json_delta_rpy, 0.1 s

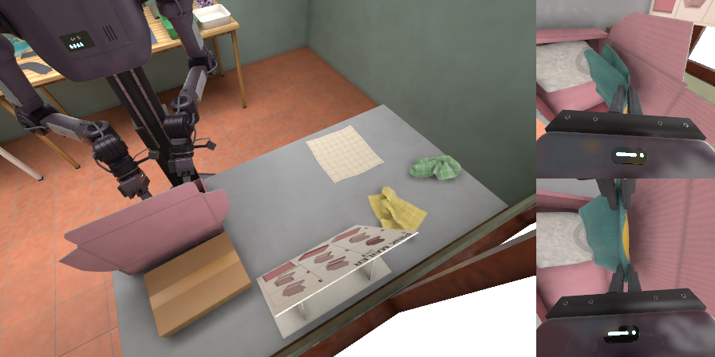R 451 -55 233, 60 13 -79, 80 1 60, 7. L 450 51 235, 59 -27 -76, 79 1 61, 7. Base. Camera 923 122 885, -52 22 -83, 45 89 -4

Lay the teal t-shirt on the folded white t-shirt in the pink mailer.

{"right": {"position": {"x": 4.0, "y": 0.2, "z": -9.6}, "rotation": {"roll": 0.0, "pitch": -0.5, "yaw": 0.0}, "grip": 0.05}, "left": {"position": {"x": 3.8, "y": 0.1, "z": -9.6}, "rotation": {"roll": 0.0, "pitch": -0.6, "yaw": 0.0}, "grip": 0.05}}
